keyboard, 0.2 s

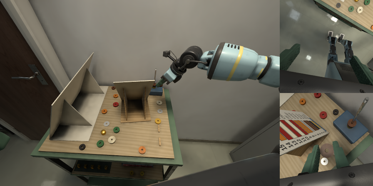R 107 375 484, -44 84 31, 56 0 83, 29. L -276 173 66, 0 100 0, 98 0 20, 110. Base. Head -12 43. Camera 562, 0 68 73, 100 0 0

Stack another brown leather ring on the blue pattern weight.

R> a4 r19 w42 e4 x5
